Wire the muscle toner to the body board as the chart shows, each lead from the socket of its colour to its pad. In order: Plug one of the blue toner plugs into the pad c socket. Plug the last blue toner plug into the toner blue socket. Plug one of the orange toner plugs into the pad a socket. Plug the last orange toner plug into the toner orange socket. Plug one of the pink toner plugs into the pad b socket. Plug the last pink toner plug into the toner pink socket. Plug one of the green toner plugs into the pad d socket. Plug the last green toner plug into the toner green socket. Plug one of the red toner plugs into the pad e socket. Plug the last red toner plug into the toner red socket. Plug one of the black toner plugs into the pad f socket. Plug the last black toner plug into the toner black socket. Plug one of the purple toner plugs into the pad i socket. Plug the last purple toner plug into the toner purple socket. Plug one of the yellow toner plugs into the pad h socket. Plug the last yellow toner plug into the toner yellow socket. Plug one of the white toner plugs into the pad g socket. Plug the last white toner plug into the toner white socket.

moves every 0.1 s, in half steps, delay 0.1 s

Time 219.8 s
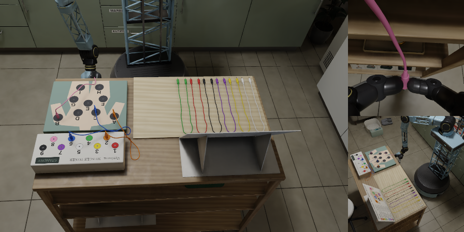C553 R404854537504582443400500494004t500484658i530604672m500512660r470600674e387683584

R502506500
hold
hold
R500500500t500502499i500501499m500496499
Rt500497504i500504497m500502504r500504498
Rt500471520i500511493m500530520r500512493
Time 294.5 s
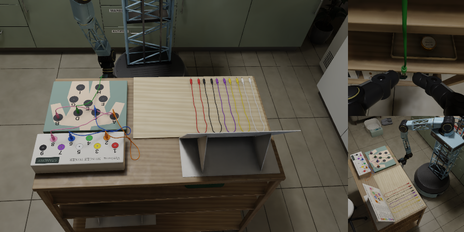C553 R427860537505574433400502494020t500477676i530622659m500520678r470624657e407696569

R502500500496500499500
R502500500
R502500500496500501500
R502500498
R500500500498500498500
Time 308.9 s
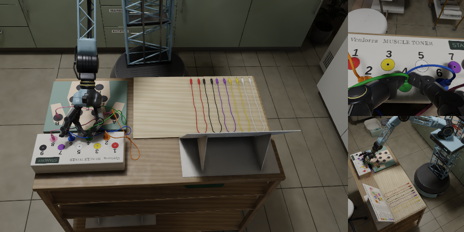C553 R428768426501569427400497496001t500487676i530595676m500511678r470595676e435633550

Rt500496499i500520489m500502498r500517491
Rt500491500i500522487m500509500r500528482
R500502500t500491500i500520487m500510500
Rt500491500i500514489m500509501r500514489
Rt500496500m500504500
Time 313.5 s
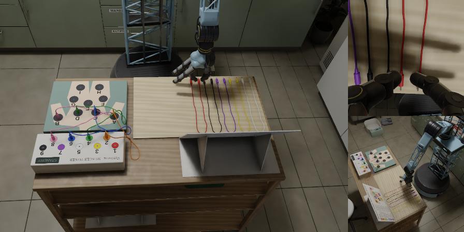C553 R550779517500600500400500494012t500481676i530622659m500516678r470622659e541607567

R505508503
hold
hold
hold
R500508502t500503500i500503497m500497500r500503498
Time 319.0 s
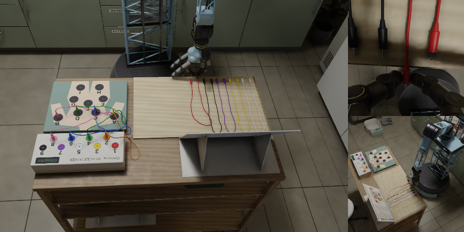C553 R548791540500600500400500493008t500483676i530624658m500515678r470624657e541610566

R500500502498502500500t500507497i500493506m500489495r500493506
R499502508496502501500i500492506m500489496r500492506
R500504514492504501500i500492506r500492506
R500508524486506502500i500492506r500492506
R499510531480506503500i500492505r500492505
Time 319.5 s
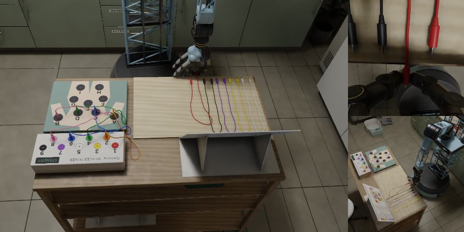C553 R548793543499600494400499496007t500484675i530613666m500514678r470612667e544610567

R499516531476506504500i500492505r500492505
R500522526474508502500i500492505r500492505
R501528520474508502500i500492505r500492505
R501532516474510504500i500492504r500492504e557544515
R501534516474510504500e564552520
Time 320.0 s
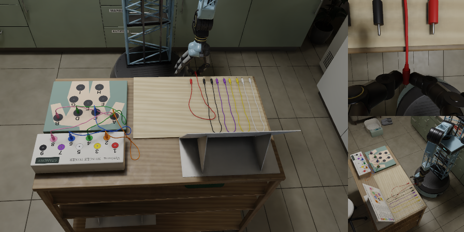C553 R548798548496596474400496503007t500484675i530602673m500514678r470602673e551614569

R502534514476508504500e560554521
R500526510480506503500i500497501r500496501e548546519
R499518506486504502500t500505498m500492497r500498501e533534513
R501508504492502501500t500502499i500499500m500497499r500501500e517518507
R500502502t500499500i500502499m500501500e509506505
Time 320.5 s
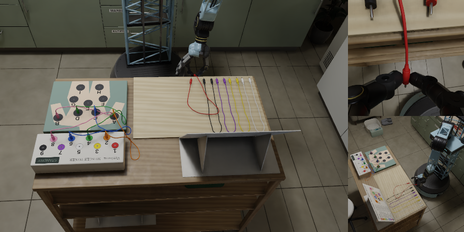C553 R548805551491590458401495510007t500483675i530595676m500514678r470596676e564627573

Re502502502
Rt500499500m500501500
Rt500499500
Rt500497500m500503500
R500500500t500496500m500504500
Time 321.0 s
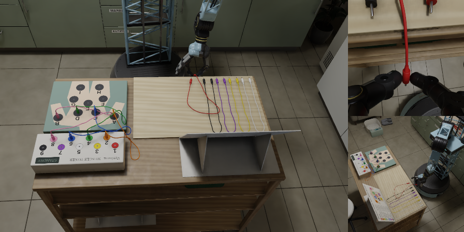C553 R548805551491590458401495510011t500482676i530597675m500516678r470598675e565627574

Ri500504499r500503498
Ri500514493r500515491
Ri500516490r500516490
R499494494t500499500i500519487m500501500r500519488
R500488488i500512491r500513490
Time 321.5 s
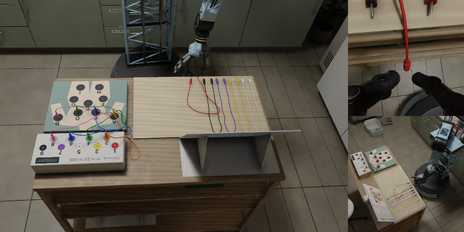C553 R548804550491590458401494510018t500478676i530613666m500520678r470614666e564627574

R501482482i500510492r500510492
R500478478i500505496r500505496
R501480482
R502486486i500505496
Ri500502498
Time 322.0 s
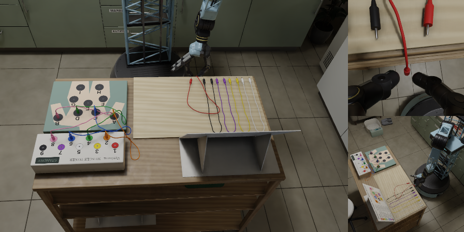C553 R548800546491590458401495510019t500478676i530623658m500520678r470623659e563622574

R500498498r500501499
Ri500501499
hold
Ri500503497
R497504496496500501500
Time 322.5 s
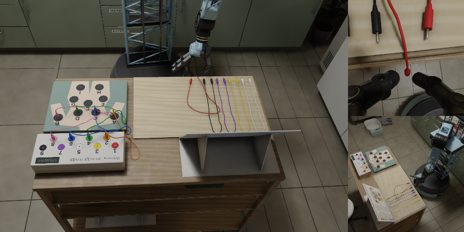C553 R548799545491590458401495510019t500478676i530623659m500520678r470624657e562621575

R497508492492498503500e527520514
R496514488491498506500i500503497e533528517
R496516487489498506500
R494514491
R495508493
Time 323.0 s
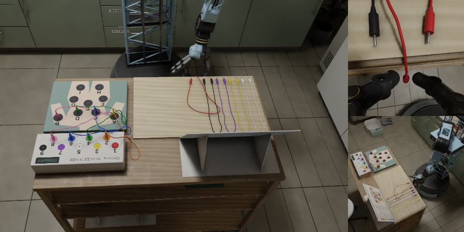C553 R547802542488587452401491509019t500478676i530622659m500520678r470624657e568627577

R497504496
hold
Rt500501500i500503498m500498500
Rt500504500m500495500
Rm500495500
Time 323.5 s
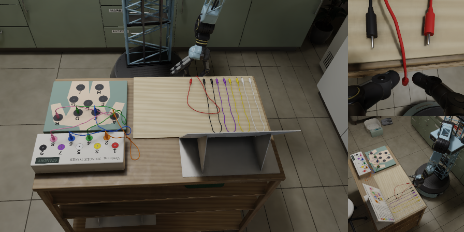C553 R547803542488587451401492509017t500478676i530623658m500519678r470624657e568628576

Rt500504500m500495500
Rt500504500m500495500
Rt500504500m500495500
Rt500504500m500495500
Rt500504500m500495500
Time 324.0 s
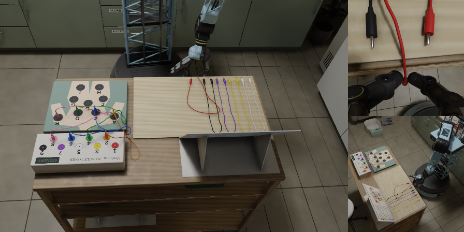C553 R547803542488587451401492509004t500484676i530624657m500512678r470624657e568628576

Rt500499500m500499499
Rt500502499i500499501m500495497r500499501
Rt500506497i500493506m500489495r500494505
Rt500508497m500488495r500493506
Ri500492506r500493506
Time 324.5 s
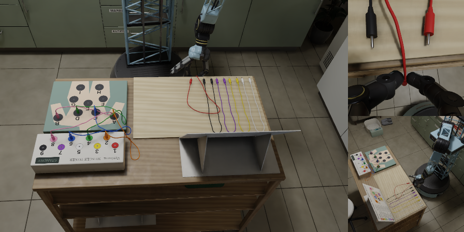C553 R547803542488587451401492509001t500485675i530620661m500509677r470620661e568628576

Ri500492506m500489496r500492506
Ri500492506r500492506
Rt500508498i500492505r500492506
Ri500492505m500488495r500492505
Rt500508497i500492505r500493504
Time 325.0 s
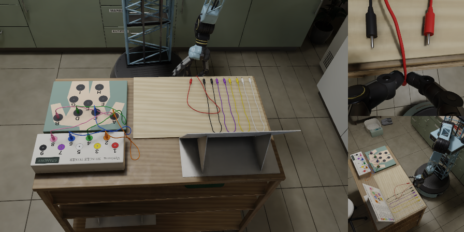C553 R547803542488587451401492509001t500485676i530609668m500509678r470611668e568628576

R500492502i500492505r500496502
R500482502i500492505r500495503
R498470502i500493504r500494503
R498458502
R498446502
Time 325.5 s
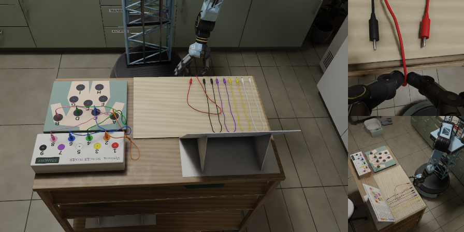C553 R547797542488587451401492509001t500485676i530598675m500510678r470600674e567622578

R498434502r500496501
R492422501e486424541
R486416498i500499500r500496501e478418542
R476414492
R467414485
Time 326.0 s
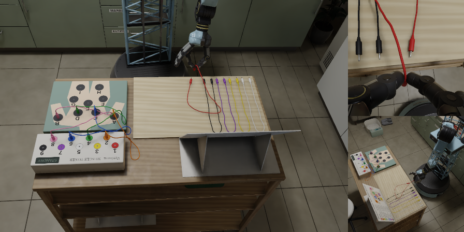C553 R544776542489586451401492509001t500485676i530596676m500510678r470595676e560601587

R456416479i500498500
R449418474
R442428469
R431436465498500500500
R427448461496498501500
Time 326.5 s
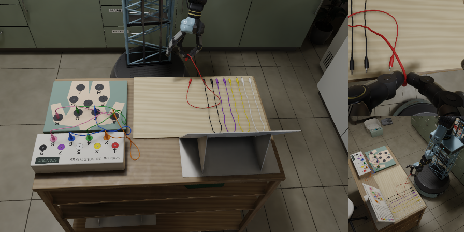C553 R529755535489586451401492509001t500485676i530594676m500510678r470594676e542582592

R422460458496498501500e433470487
R418474457494498499500e435484476
R416486457494498499500e429494463
R414494455494498499500e422500454
R412498456492498499500e417506453
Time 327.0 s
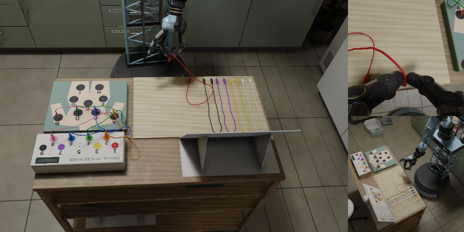C553 R509748524490584447401492507001t500485676i530594676m500510678r470594676e526577587

R412500456491496497500e415508453
R411500454491496497500e414510457
R407500452491496497500e411512462
R405502453491496497500e409514464
R403500453491496497500e408514468
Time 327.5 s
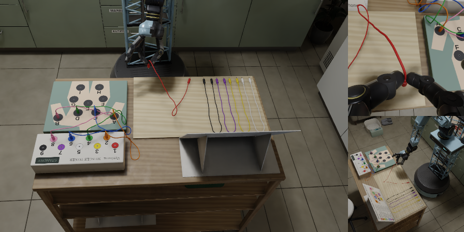C553 R484748511493580440400494504001t500485676i530594676m500510678r470594676e503580575

R405500451492496499500e407516475
R405500451492498499500e407516479
R405500451491498497500e410518482
R403500451491496497500e413520486
R403500453491496497500
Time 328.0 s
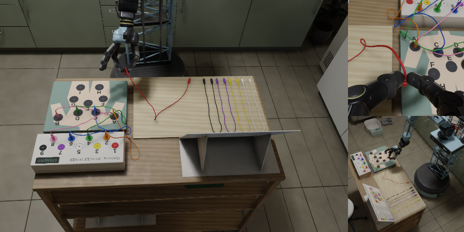C553 R455748497496575434400496501001t500485676i530594676m500510678r470594676e474585568

R405502453492496499500
R407502452492496499500
R414508455491496497500
R421516460491498497500e433538489
R432526467494498499500e448542482
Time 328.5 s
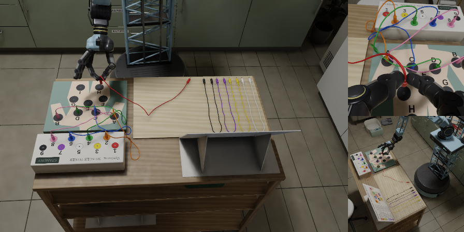C553 R430750484499570429400497498001t500485676i530594676m500510678r470594676e452593566

R445534471
R453540475496500501500
R465542481
R478540487
R487534492
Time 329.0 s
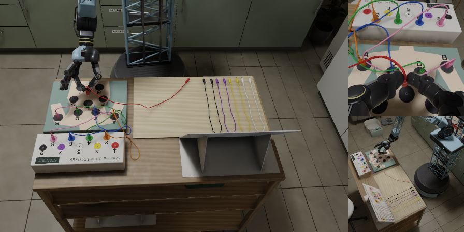C553 R419760478500568427400497497001t500485676i530594676m500510678r470594676e443603562

R489528496
R491520497
R496510499
R500502500
hold
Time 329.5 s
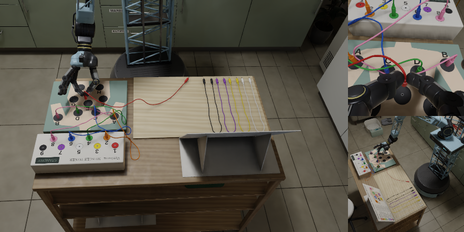C553 R417766477500568427400497497001t500485676i530594676m500510678r470594676e440610559

hold
hold
hold
hold
hold
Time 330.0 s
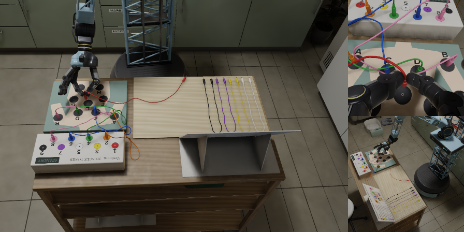C553 R417766477500568427400497497001t500485676i530594676m500510678r470594676e440609559

hold
hold
hold
hold
R499506504500498498500
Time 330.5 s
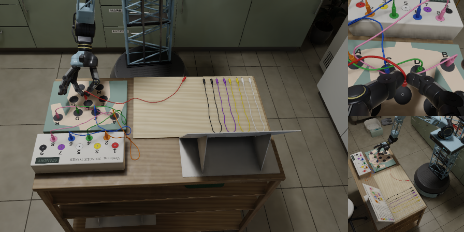C553 R417766477500568427400497497001t500485676i530594676m500510678r470594676e440609559

R499514508502498498500
R498522512e497516492
R498528512502498500500e496520490
R500528510502498500500e493520493
R499522506e497516492
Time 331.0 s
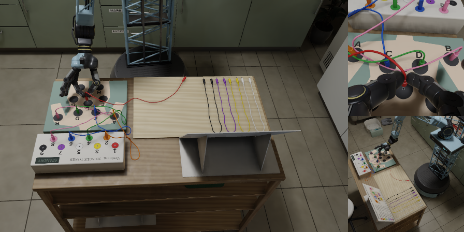C553 R417772480502569428400498496001t500485676i530594676m500510678r470594676e438614558

R501518504502500500500
R502516502
R500512500
R498508500
R500506500
